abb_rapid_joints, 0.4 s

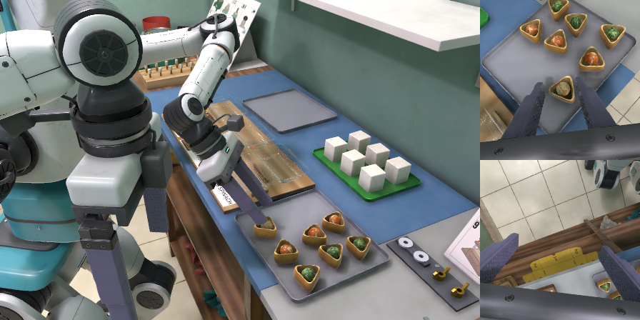R joints -5 120 31 106 -54 103 -150, 342 -376 262, 0 0 -100, 0 100 0, 128. L joints 101 10 -101 113 -121 81 99, 472 -41 70, 59 -9 -80, -16 -99 0, 50. Torso joints 258. Base. Camera 485 -688 616, -8 83 -55, 100 8 -1
T_ROB_R: MoveAbsJ [-5.5,119.6,31.4,105.8,-54.0,102.8,-150.1], vmax, fine, tool0;
T_ROB_R: g_MoveTo 128.0;
T_ROB_L: MoveAbsJ [101.1,10.0,-101.0,112.5,-120.6,81.2,98.6], vmax, fine, tool0;
T_ROB_L: g_MoveTo 49.5;
Set_torso [258.3];
Set_base [0.0,0.0,0.0];

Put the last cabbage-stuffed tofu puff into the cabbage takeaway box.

T_ROB_L: MoveAbsJ [99.9,10.1,-102.0,111.9,-122.2,80.1,98.5], vmax, fine, tool0;
Set_base [0.1,0.0,0.0];
